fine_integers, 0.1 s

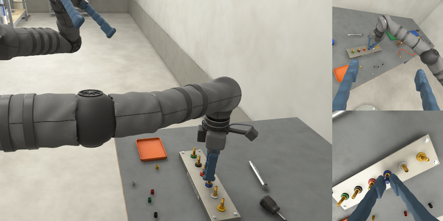R 696 -32 917, 1 1 -100, -23 -97 -1, 9. L 386 179 1274, 56 -64 -53, -53 -77 37, 124. Camera 467 -668 1469, 13 87 -47, 99 -12 5
69568,-3174,91662,-31105,3595,-76,853,38568,17854,127390,22778,-4665,10316,12400

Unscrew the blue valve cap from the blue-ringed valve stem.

69689,-2979,91762,-29650,10119,26,2385,38544,17851,127400,22776,-4666,10318,12400
